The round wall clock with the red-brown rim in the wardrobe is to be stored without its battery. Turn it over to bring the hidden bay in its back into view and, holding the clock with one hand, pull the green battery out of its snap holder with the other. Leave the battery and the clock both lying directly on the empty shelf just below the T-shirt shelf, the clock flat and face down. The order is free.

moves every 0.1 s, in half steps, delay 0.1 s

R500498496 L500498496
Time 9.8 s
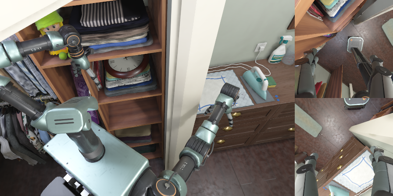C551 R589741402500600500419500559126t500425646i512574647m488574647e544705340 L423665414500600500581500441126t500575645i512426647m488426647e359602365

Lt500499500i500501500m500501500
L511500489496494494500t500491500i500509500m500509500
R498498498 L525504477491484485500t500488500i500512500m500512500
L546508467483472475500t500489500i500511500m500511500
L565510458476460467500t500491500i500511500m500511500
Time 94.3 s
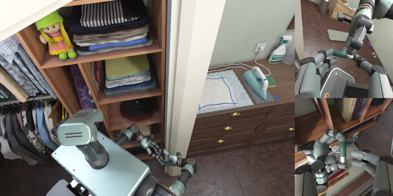C551 R503819380416533542512588454032t500475630i512524631m488524631e513759299 L501819383569552449478448417039t500530645i512468647m488478645e416761353

R537484480 L492500508500502506500
R541482476 L477504523503504520500
R539482478 L460508538506506534500
R537482480 L447510551507508545500
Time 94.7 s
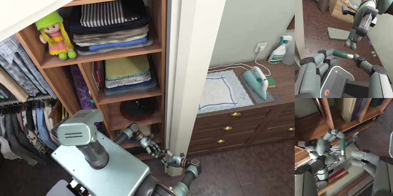C551 R509816377416533542512588454032t500475630i512524631m488524631e516759296 L499820385564557449480447417039t500530645i512468647m488478645e416761355

R529486486 L436510558509508553500
L432508560511506555500
L431506556511504555500
R498498498 L426502558513504557500
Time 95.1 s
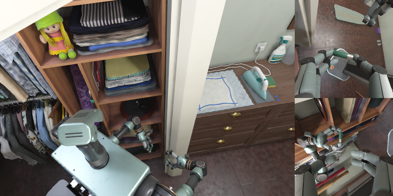C551 R515814374416533542512588454032t500475630i512524631m488524631e520759294 L487823396538578450495448415039t500530645i512468647m488478645e418760363

L427500556515502555500
L425498556517502555500
L425496554517500553500
L423492555519500553500
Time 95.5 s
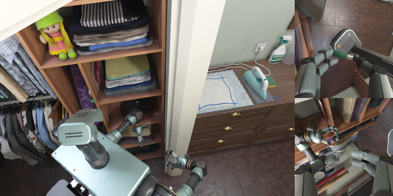C551 R515814374416533542512588454032t500475630i512524631m488524631e520759294 L468824410498592460515461409039t500530645i512468647m488478645e422757371

L417492555519500553500
L416490559521498551500
L414488565523498547500
L416488569524498541500
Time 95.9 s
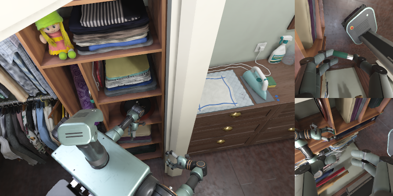C551 R515814374416533542512588454032t500475630i512524631m488524631e520759294 L450822423465589473527482406039t500530645i512468647m488478645e424756376

L419490575524498529500
L425496584523496513500
L435502586522498497500
L445506587521498485500
